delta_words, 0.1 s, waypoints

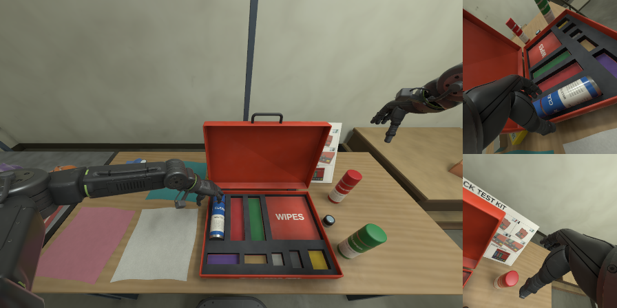R 441 257 380, 0 100 0, 30 0 95, 81, tips 13 -10 103, 18 89 104, 3 90 105, -11 90 102, -24 88 86. L -85 535 302, -9 100 0, -96 -9 -25, 59, tips 12 -4 105, 18 -76 105, 3 -76 105, -11 -76 102, -23 -75 91. Base. Head 0 43. Camera 650, 0 68 73, 100 0 0

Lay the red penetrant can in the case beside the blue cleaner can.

R right 0 ccw 1 L left 23 up 9 away 6 ccw 11 tipright 1 open 1t500500500i500500500m500500500r500500500l500500500 B500501500 E499500
